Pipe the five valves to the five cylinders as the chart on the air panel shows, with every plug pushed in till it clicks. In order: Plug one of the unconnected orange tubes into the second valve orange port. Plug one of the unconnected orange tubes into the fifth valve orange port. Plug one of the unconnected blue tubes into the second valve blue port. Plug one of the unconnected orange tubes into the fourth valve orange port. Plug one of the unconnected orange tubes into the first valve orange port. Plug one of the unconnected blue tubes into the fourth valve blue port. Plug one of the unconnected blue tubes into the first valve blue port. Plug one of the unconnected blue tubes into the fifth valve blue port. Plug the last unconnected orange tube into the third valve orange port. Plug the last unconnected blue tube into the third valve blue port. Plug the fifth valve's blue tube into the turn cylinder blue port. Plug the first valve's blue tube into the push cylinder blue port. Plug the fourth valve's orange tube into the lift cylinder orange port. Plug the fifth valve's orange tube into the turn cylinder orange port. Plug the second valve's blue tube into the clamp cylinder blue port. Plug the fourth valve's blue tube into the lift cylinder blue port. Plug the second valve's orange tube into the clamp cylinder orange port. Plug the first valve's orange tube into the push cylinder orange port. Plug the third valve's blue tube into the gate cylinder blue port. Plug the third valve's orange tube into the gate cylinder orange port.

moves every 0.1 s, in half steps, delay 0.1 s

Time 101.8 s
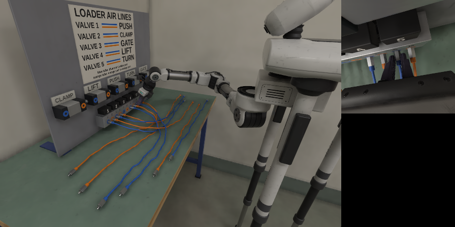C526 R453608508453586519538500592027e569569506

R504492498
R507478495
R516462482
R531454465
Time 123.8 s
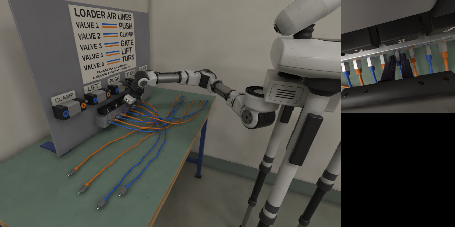C526 R440608477455587519538500593015e551564496

R502500499
R504500498
hold
hold
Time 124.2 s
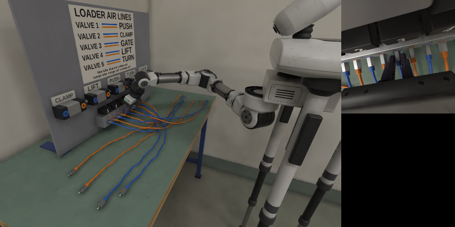C526 R440608477453586519538500593015e551564496

R504500498499500498514
R504500498499500498508
hold
hold
R502490499
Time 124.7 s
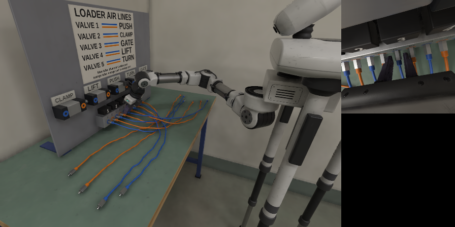C526 R440608477454587519538500593023e552564496

R505476496e504484498
R515462485e510470498
R527452467
R541452443500496500500
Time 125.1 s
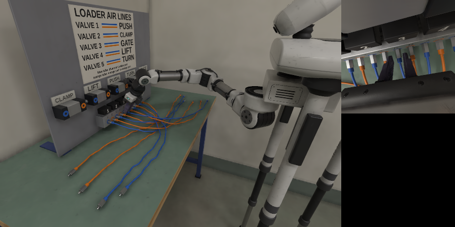C526 R443602475454587519538500593023e553559496

R551464426500486500500
R552476410498476501500e522484506
R549486401498466501500
R539494394499462498500
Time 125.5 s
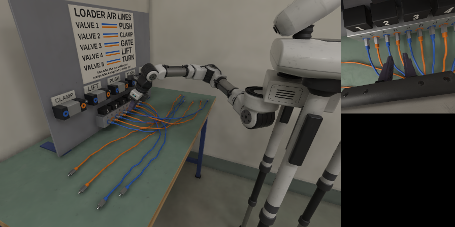C526 R453595458451586513526500596023e558556497

R531498391499462498500e484502494
R522498386499462498500e476498489
R518496385500460500500e467502484
R515498384498460501500e458506479
